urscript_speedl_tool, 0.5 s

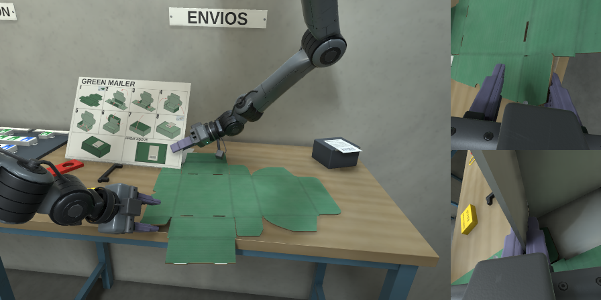R -157 370 895, -90 42 -11, 13 50 86, 7. L -158 399 554, 51 59 63, 3 72 -70, 50. Base. Camera 435, 1 38 92, 100 -3 0

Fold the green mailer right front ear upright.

speedl(in_tool([0.000, 0.000, 0.000, 0.00, 0.00, 0.00]), a=5) # right
rq_move(254) # right
speedl(in_tool([-0.010, -0.013, 0.021, -0.33, -0.21, -0.18]), a=5) # left
rq_move(221) # left
set_base([0.000, 0.000, 0.000])
